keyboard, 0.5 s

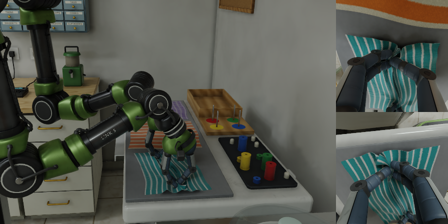R 34 483 789, -3 100 0, -99 -3 -11, 0, tips 0 -10 146, 12 5 147, -12 6 147. L -15 487 958, -3 100 0, 99 3 12, 0, tips 0 4 139, 12 -8 142, -12 -7 142. Base. Camera 513, 1 34 94, 100 -2 0

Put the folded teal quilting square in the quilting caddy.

L> a6 thumb 0 -6 -4 index 0 4 -1 middle 0 6 -2
